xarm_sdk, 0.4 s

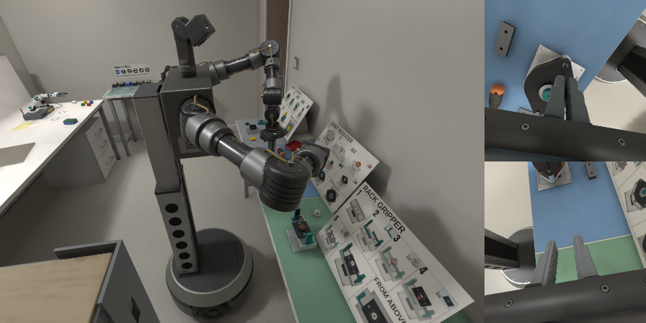R 430 -217 202, 0 71 -71, 100 0 0, 22. L 408 63 156, 1 0 -100, -96 -27 0, 4. Base. Camera 120 -1013 818, 10 83 -55, 99 -15 -4
right.set_servo_cartesian([430.4, -217.1, 202.4, 179.9, -45.1, 90.0])
right.set_gripper_position(174)
left.set_servo_cartesian([407.7, 62.9, 155.8, -179.8, -0.3, -74.3])
left.set_gripper_position(35)
base.move(0.0, 0.0, 0.0)

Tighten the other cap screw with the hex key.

right.set_servo_cartesian([430.9, -217.3, 202.2, 179.9, -45.0, 90.0])
left.set_servo_cartesian([408.8, 62.4, 154.7, -179.3, -0.2, -118.6])
left.set_gripper_position(0)
